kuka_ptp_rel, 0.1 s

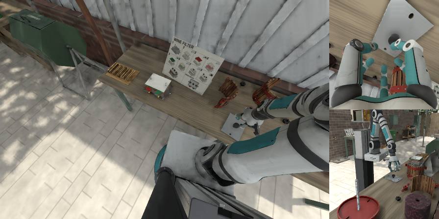R joints 32 5 142 -11 17 -68, 386 -221 110, 20 -20 -96, 69 72 0, 58, tips 0 -37 147, 35 -11 147, 22 30 147, -22 30 147, -35 -11 147. Torso joints 614. Base. Camera -1 204 778, 42 13 -90, 29 -96 0

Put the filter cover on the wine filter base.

PTP_REL {A1 -0.03, A2 1.05, A3 0.79, A4 -0.71, A5 -1.77, A6 0.63}
